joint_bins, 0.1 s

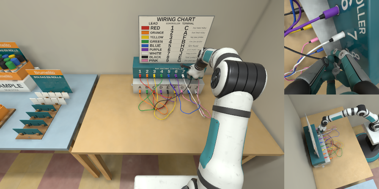R joints 14 36 78 6 46 57, 755 -158 975, 35 -1 -94, 25 -96 11, 14, tips 0 25 105, 11 -6 148, 6 7 145, 5 -10 125, 23 10 79. Torso joints 608. Base. Head 0 45. Camera 23 186 1557, 71 0 -71, 0 -100 0

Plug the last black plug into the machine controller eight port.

128 128 128 128 128 128 42 128 128 128 127 128 127 128 128 128 128 128 128 128 128 128 128 128 128 128 128 128
